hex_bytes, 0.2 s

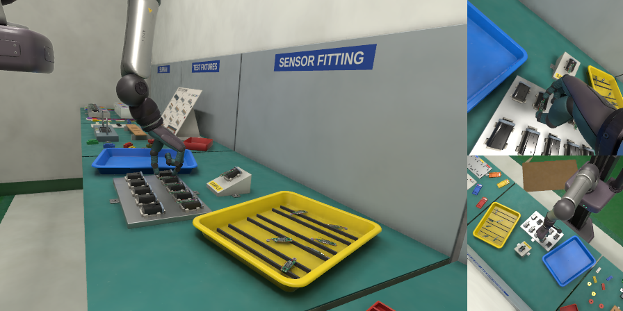R -172 246 790, -13 99 1, 92 12 36, 20, tips 15 22 124, 15 71 125, 6 43 74, -10 40 66, -21 39 60. Base. Camera 1096, 2 23 97, 100 -7 0

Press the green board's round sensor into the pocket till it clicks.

8157E36C6800800800C6E800800800800800800800800800800800800800800800800800800
